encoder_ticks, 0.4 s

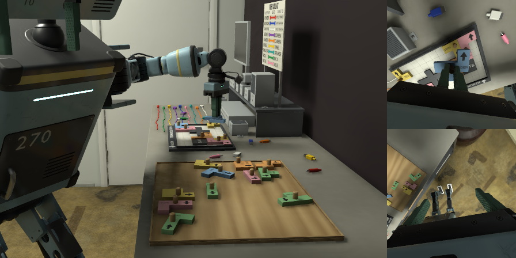R joints 13 146 47 97 144 -96 42, 411 -232 414, 0 0 -100, 0 -100 0, 110. L joints 126 124 -87 98 88 -99 -27, 168 704 117, 0 -1 -100, -2 -100 1, 12. Torso joints 364. Base. Camera 950 -638 444, -53 81 -24, 83 55 0
2201,3705,2583,3147,3690,954,2525,110,3483,3464,1061,3166,3050,924,1736,12,364,0,0,2048

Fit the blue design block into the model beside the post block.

2202,3705,2584,3145,3691,952,2525,110,3462,3447,1055,2915,3028,964,1718,0,363,0,0,2048
